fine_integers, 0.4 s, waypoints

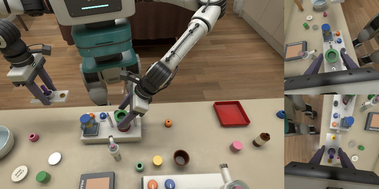R 341 -248 208, 1 0 -100, 98 -22 1, 57. L 457 10 131, -12 -53 -84, -98 22 1, 75. Base. Camera 819 29 663, -64 13 -76, 24 97 -4
34089,-24753,20755,24470,19663,86,5730,45719,1050,13063,16594,-20607,4859,7474,0,0,0

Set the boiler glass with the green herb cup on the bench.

33969,-25076,20820,24466,19647,30,5142,45613,1164,7818,16578,-20658,4913,7474,-16,-1,-2
